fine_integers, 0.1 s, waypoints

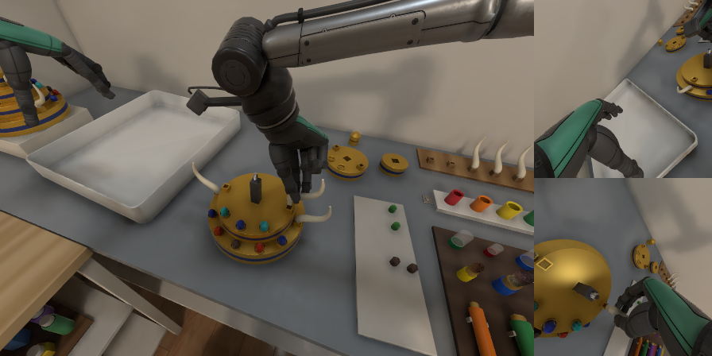R 439 -73 123, -50 -18 -85, 77 -54 -34, 6, tips 15 36 124, 24 57 126, 7 56 125, -10 43 56, -22 42 51. L 563 303 223, 0 0 -100, -79 61 0, 96, tips 15 12 123, 21 -106 124, 4 -106 125, -13 -107 122, -28 -104 102. Base. Head -3 31. Camera 201 -5 404, 70 -4 -72, -5 -100 1
43852,-7333,12268,-25393,-14617,8337,575,1547,3574,12408,2394,5665,12557,714,5633,12477,-973,4334,5563,-2185,4158,5073,56278,30319,22312,13867,-28162,24,9600,1509,1201,12308,2108,-10568,12423,399,-10622,12529,-1253,-10688,12155,-2814,-10439,10221,0,0,0,-521,5404

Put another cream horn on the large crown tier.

43852,-7333,11468,-25921,-13872,8091,0,1724,5519,11642,2159,4701,12154,542,4835,12049,-983,4358,5546,-2113,4080,5149,56298,30274,22347,13867,-28164,23,9600,1509,1201,12308,2108,-10567,12423,399,-10622,12529,-1253,-10688,12155,-2814,-10439,10221,45,16,-2,-552,5360
